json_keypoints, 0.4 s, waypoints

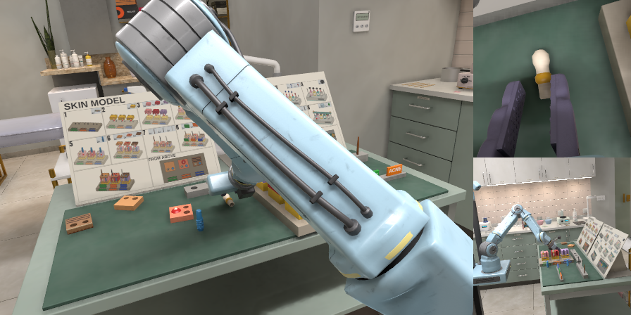R 631 37 54, 73 0 -68, 0 -100 0, 24. Camera -77 265 409, 89 -30 -34, -34 -94 -7
{"arm": {"points": [542.7, 37.2, 135.5, 630.8, 59.4, 54.0, 630.7, 15.0, 53.8]}}

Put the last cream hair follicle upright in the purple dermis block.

{"arm": {"points": [521.6, 37.9, 111.7, 624.7, 59.6, 50.0, 624.6, 15.2, 50.2]}}
